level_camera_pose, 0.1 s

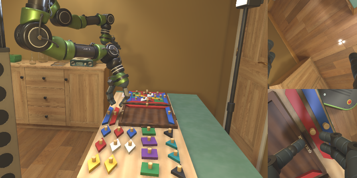R -68 344 1038, -9 99 4, -90 -10 42, 24, tips 0 -21 145, 12 20 146, -12 20 146. L -153 171 1658, 33 88 34, -61 48 -63, 126, tips 0 75 145, 12 -74 147, -12 -74 147. Base. Camera 427, 1 25 97, 100 -4 0
R483586509491599504410490542024t500500500i500500500m500500500 L462543665533588534439548437126t500500500i500500500m500500500 B500500500

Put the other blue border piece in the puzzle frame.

R474589509490599505413489548024t500501500 L462543664534588534439548437126
